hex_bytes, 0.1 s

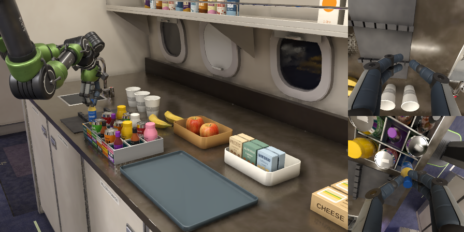R -330 432 1439, -4 100 -2, -47 -3 -88, 8, tips 0 -12 146, 12 12 146, -12 13 147. L -388 452 1712, 0 100 0, -52 0 85, 12, tips 0 15 145, 12 -14 147, -12 -14 146. Base. Camera 579, 0 32 95, 100 1 0

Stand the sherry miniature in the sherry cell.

8057FB88D800800800FFF80080D8008007E97FD8007F3800800800800800800800E77800800800800800800800800800800800800
